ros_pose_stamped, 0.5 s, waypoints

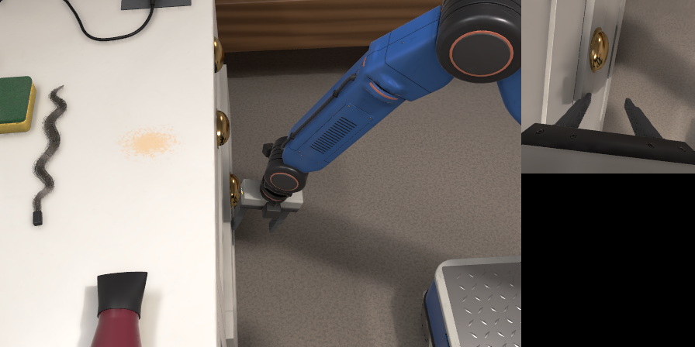R 514 672 304, 9 27 -96, 3 -96 -27, 79. Camera -262 676 1580, 59 -2 -81, -5 -100 -1
pose: {position: {x: 0.5143, y: 0.6715, z: 0.3040}, orientation: {x: -0.989, y: -0.009, z: -0.047, w: 0.138}}
gripper: {position: 0.0792}

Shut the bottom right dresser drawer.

pose: {position: {x: 0.5137, y: 0.6740, z: 0.3058}, orientation: {x: -0.988, y: -0.010, z: -0.048, w: 0.145}}
gripper: {position: 0.0796}
